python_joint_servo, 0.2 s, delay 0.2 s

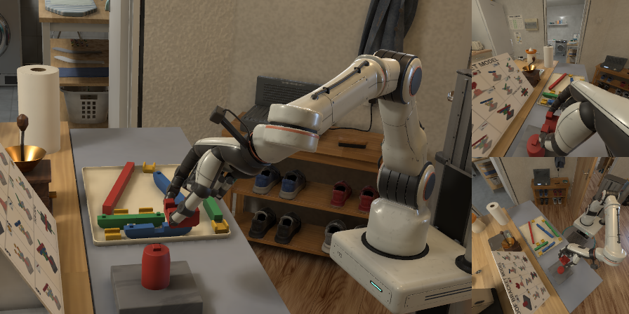R joints -31 28 70 -84 108 113, 722 152 171, 55 -12 -82, -18 -98 2, 31, tips 20 31 177, 21 102 178, 9 64 89, -15 61 79, -31 59 72. Torso joints 405. Base. Camera 1127 1222 709, -41 -84 -35, -91 41 7
arm.servo_j([-0.541, 0.485, 1.221, -1.468, 1.878, 1.964])
arm.gripper.move(0.031)
arm.move_thumb(0.020, 0.031, 0.177)
arm.move_index(0.021, 0.102, 0.178)
arm.move_middle(0.009, 0.064, 0.089)
arm.move_ring(-0.015, 0.061, 0.079)
arm.move_little(-0.031, 0.059, 0.072)
torso.move(0.405)
base.move(0.000, 0.000, 0.000)

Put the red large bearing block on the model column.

arm.servo_j([-0.573, 0.563, 1.144, -1.473, 1.891, 1.981])
arm.gripper.move(0.016)
arm.move_thumb(0.023, 0.054, 0.172)
arm.move_index(0.024, 0.080, 0.173)
arm.move_middle(0.009, 0.064, 0.088)
